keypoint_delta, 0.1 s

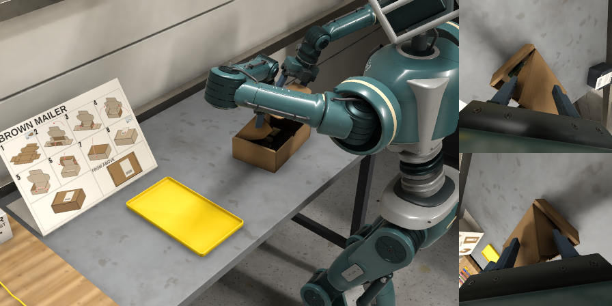R 173 963 1658, -42 91 -5, 85 41 32, 67. L 73 951 1518, -7 93 35, -8 -35 93, 71. Base. Camera 1120, -1 59 81, 100 1 0

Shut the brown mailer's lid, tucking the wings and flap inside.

R506515496495498500502502504 L516522489490492503485497515 B500500500
